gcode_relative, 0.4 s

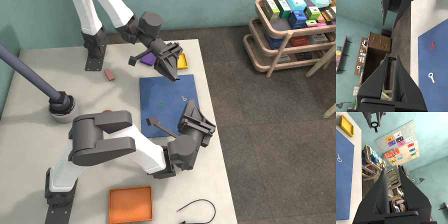R 442 -44 148, 31 95 5, 22 -12 97, 23. L 391 54 150, 69 -69 -21, -28 2 -96, 15. Camera 389 -497 821, -1 53 -85, 100 3 0

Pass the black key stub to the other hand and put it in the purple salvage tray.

T1 G91 G1 X19.2 Y-29.9 Z-2.9 A-0.2 B0.2 C-4.4 S33.8
T2 G91 G1 X-22.1 Y55.1 Z-30.4 A23.8 B6.4 C10.5 S13.3
